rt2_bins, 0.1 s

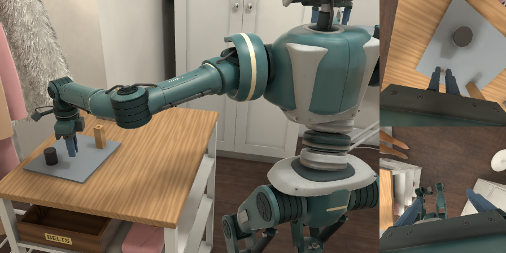R 347 -230 351, 0 0 -100, 0 -100 0, 110. L 191 695 66, 0 0 -100, 97 -24 0, 14. Base. Camera -842 573 700, 85 -21 -49, -24 -97 0

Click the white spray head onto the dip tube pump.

0 128 128 128 128 128 128 0 137 124 143 128 128 128 255 128 128 128
